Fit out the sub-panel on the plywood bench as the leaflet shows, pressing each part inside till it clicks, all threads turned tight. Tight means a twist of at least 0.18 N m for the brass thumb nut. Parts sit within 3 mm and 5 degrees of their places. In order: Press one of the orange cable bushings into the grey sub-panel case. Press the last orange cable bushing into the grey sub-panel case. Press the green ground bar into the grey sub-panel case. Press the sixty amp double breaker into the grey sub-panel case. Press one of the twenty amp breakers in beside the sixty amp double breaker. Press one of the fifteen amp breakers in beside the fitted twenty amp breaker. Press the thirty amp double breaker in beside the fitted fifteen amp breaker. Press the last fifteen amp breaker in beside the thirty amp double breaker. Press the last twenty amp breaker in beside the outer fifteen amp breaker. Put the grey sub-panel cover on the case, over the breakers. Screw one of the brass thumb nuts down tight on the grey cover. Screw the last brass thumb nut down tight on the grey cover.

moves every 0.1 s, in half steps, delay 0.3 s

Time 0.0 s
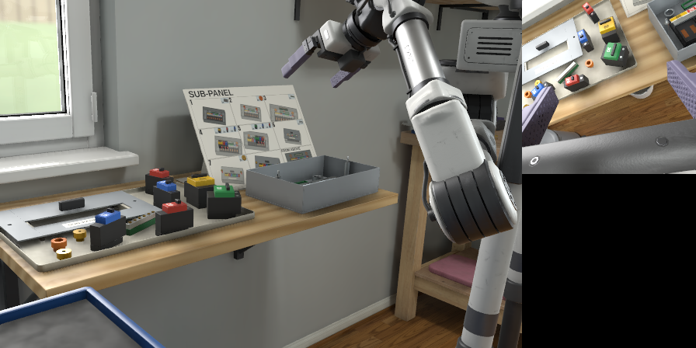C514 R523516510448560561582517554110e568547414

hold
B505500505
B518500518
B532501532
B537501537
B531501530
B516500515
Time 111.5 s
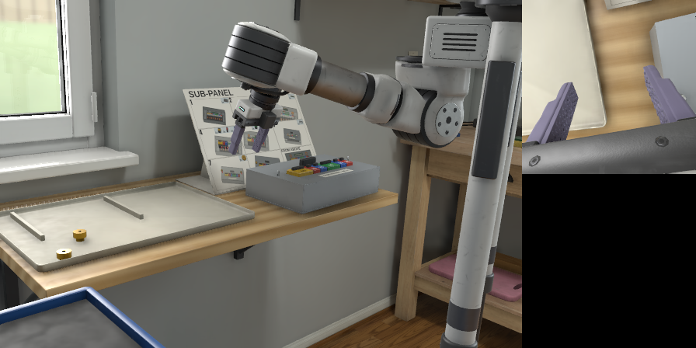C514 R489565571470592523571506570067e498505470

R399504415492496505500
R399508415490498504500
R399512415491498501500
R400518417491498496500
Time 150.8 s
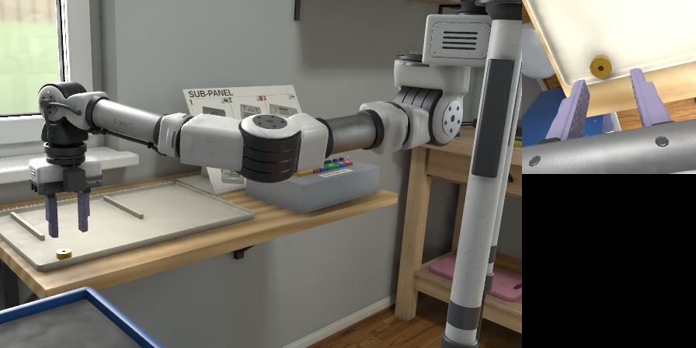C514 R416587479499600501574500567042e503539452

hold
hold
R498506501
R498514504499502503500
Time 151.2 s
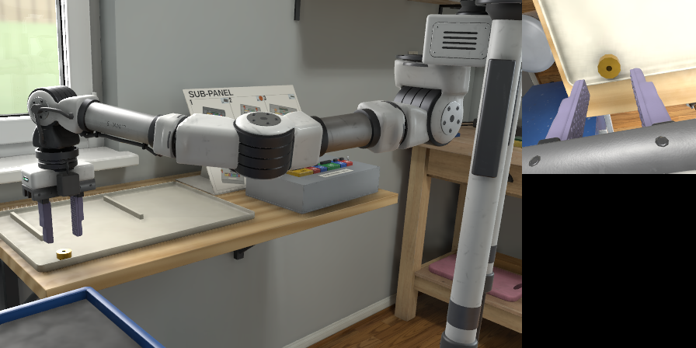C514 R414588478501600500571499570042e501539456

R499526506
R498532504
R499532503
R499526503500502500460
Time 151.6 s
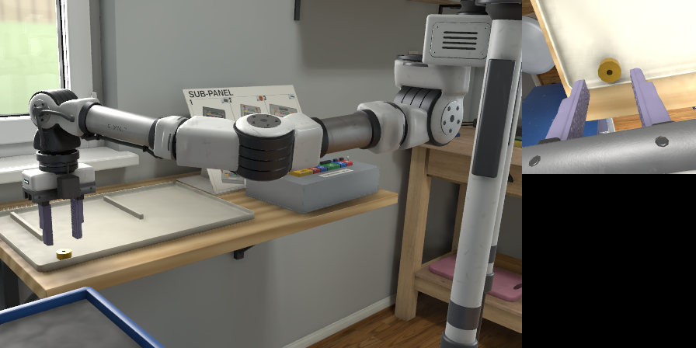C514 R414589478500600500571500570042e501539455

R500514500500502500460
R500506500500500500460
R500504500500500500463
R500502500
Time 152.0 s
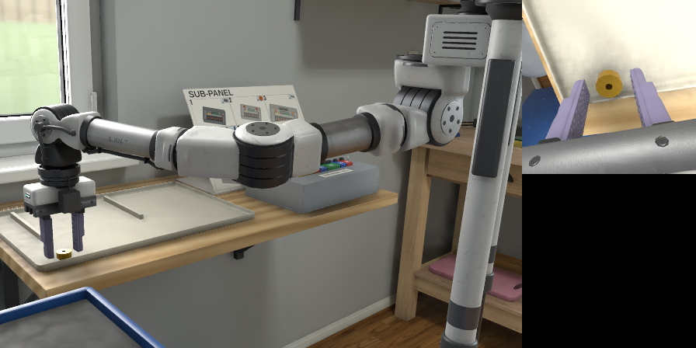C514 R414596479500600500572500569042e501543456

hold
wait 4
R501484502
R502462503501498502500
R509428511500498504500
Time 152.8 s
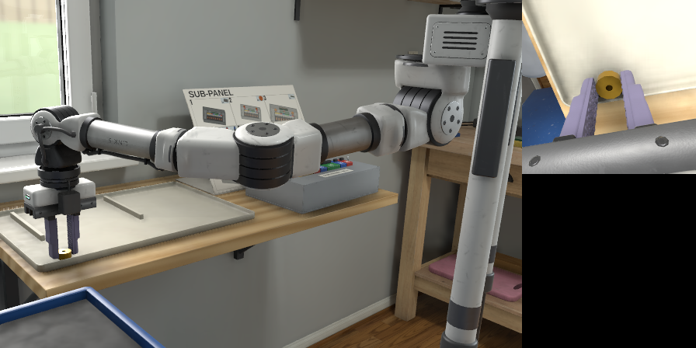C514 R414596479500600500572501569024e501543456

R522402519502496506500
R540398541503492508500e520478468
R557410561504488514500e526488460
R573434577505486518500e534482452
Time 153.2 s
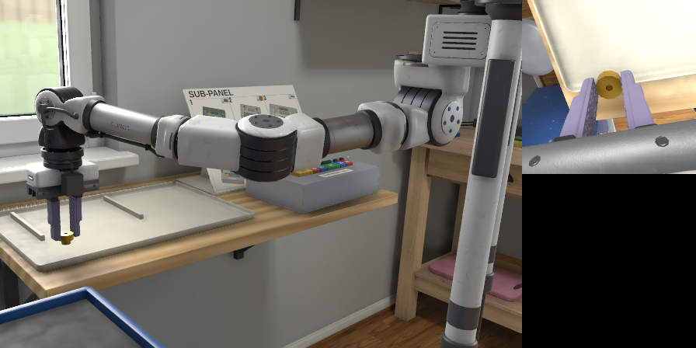C514 R415585481497600500571502570024e502539454

R584456587507484519500e538482452
R589478592510482520500e533504462
R591494594510482520500e523520476
R592500596511482517500e511524491
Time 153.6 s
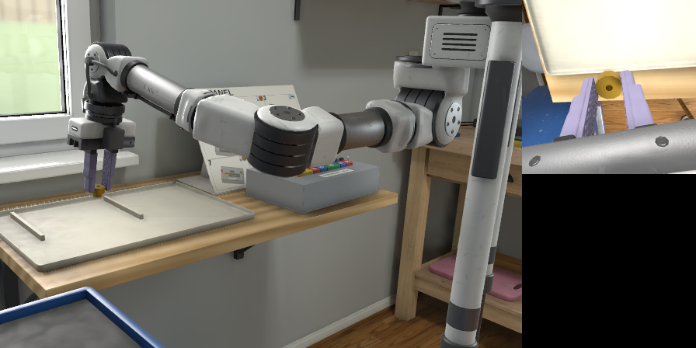C514 R428567494485599502564508576024e508535445

R593500597512482511500
R594500596514482508500
R594502596515484505500
R594502596514484500500
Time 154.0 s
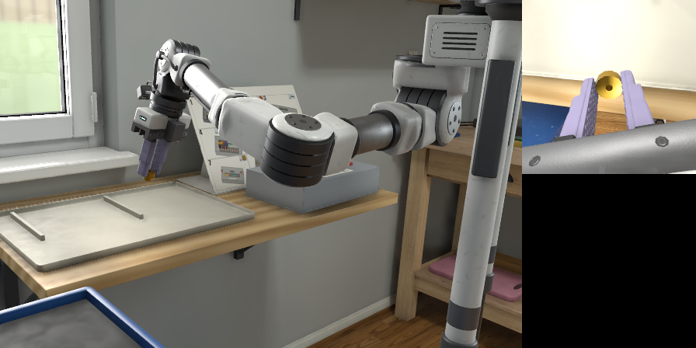C514 R448566514471595506552511585024e513537439

R596502595515484498500e469478536
R597502597514484496500e461474546
R596502595515484493500e456486561
R596502595515486490500e453498572
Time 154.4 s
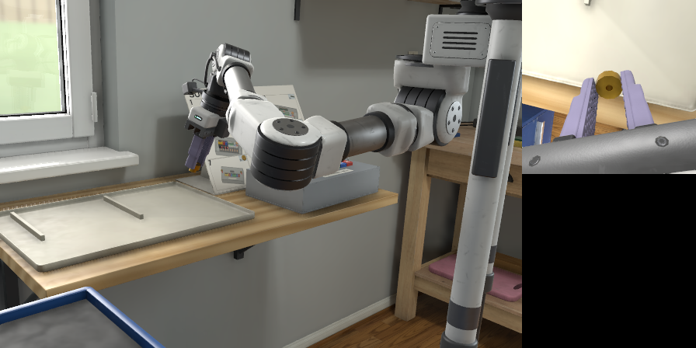C514 R466566533467594511541504591024e509539444

R596500595517486489500e454500581
R598502594516484488500e455502597
R598500594513484487500e456498606
R598502594510484486500e461478615
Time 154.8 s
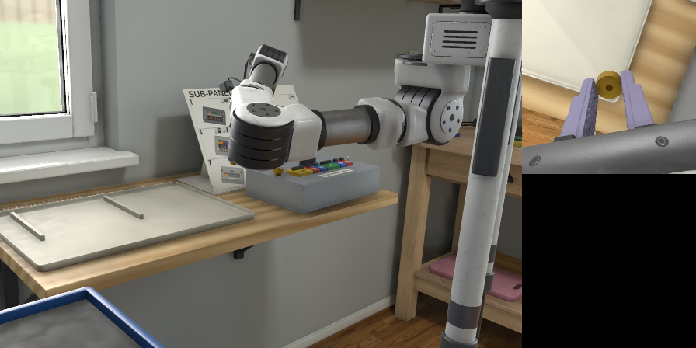C514 R490566556470594518529491595024e500535456

R597502593508484486500
R594500592506484487500e478458623
R594502592505484485500e490466630
R597500593500484486500e500482642
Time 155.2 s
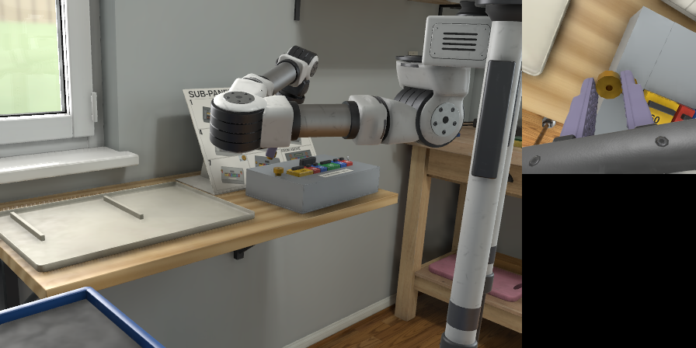C514 R511566577476594523516480597024e491533479

R597502590496482486500
R596502588491482486500
R596502588488482484500
R598504587486482485500
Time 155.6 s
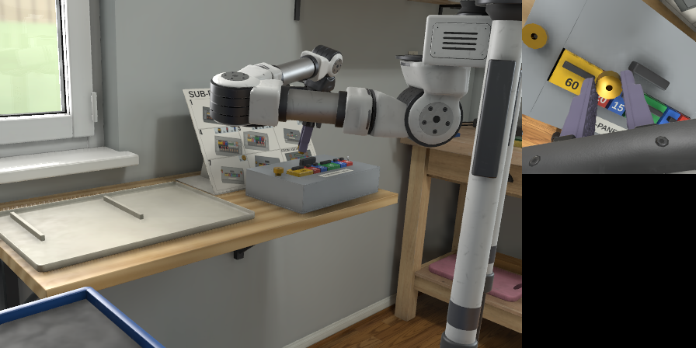C514 R532567597484596522502478598024e488527509

R596506588484482486500
R590512582484484486500e570508617
R581518572485484488500e567518597
R553526547490490492500e546514561
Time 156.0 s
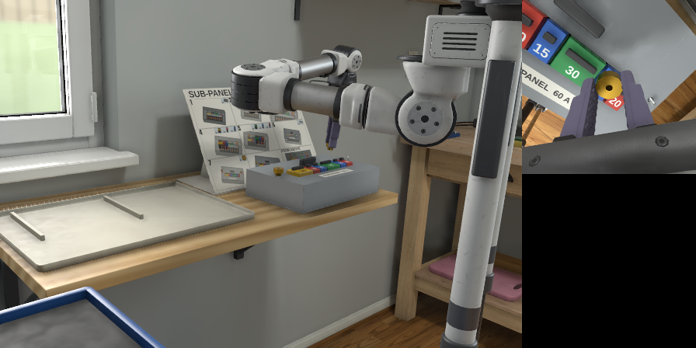C514 R553567616492599510486489598024e497524540

R524526523496496498500e522510527
R506518506
R501506502
hold
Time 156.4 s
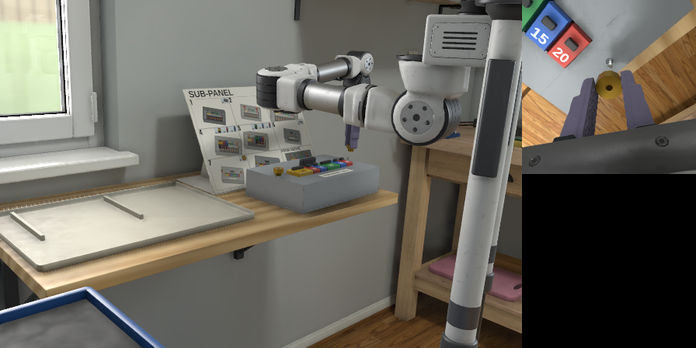C514 R568572629499600499476500597024e510526561

hold
R489498498
R481498496
R486502497
R494510499
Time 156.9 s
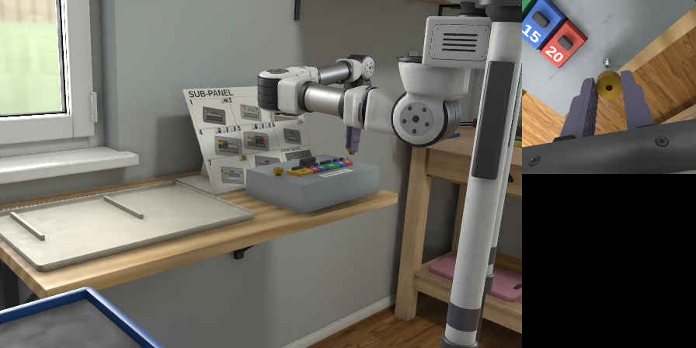C514 R569573630499600500476500597024e511527562

R500514500
R500514500
hold
R500502500
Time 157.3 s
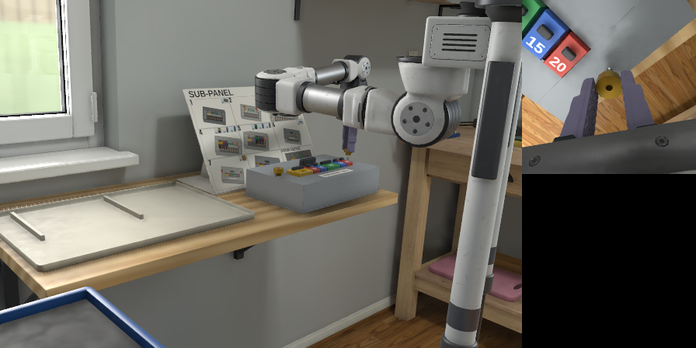C514 R566574629499600500476500597024e509528560

hold
hold
R500506500
R500514500500508500500
R500510500499548498500
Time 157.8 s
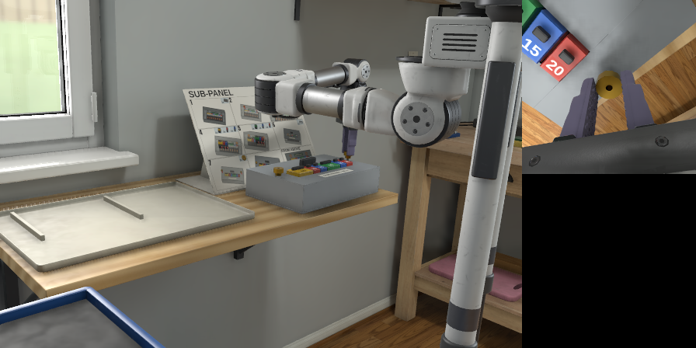C514 R566576629499600500476500597024e509529560

R500506500499594498500
R500506500499616498500
R502506499499620498500
R502506499497620499500e499510503
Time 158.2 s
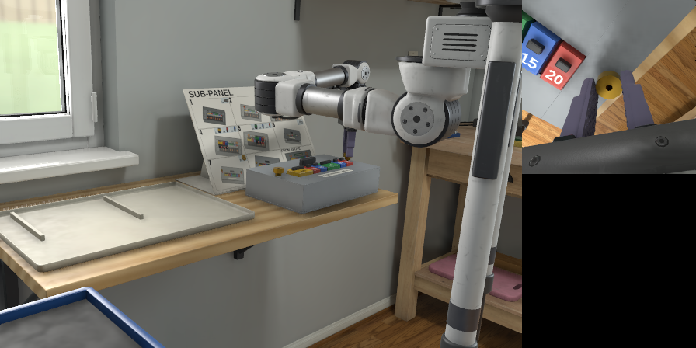C514 R566577629499600500500500600024e509529560

R502506499497620499500
R502506499496620498500
R501506497497620499500
R499506498497622499500
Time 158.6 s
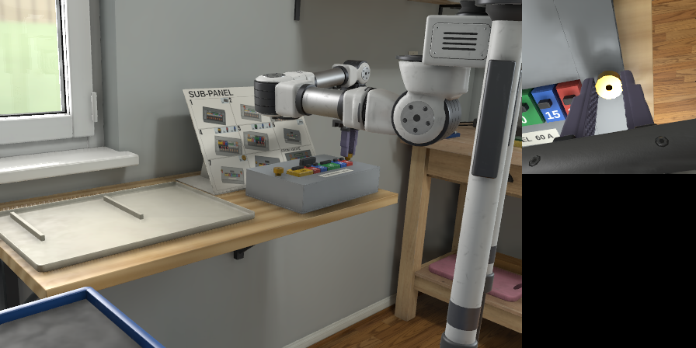C514 R566577629499600501578500563024e509530560

R499506498497622499500e501508502
R499506498497620499500
R499506498497620499500
R499506498497620499500
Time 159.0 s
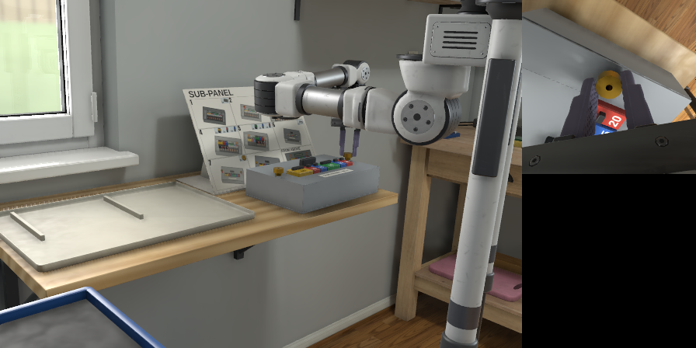C514 R566577629499600500598501479024e509530560

R499506498497620499500
R499506498497620499500
R499506498497620499500e498506501
R497506499497622499500
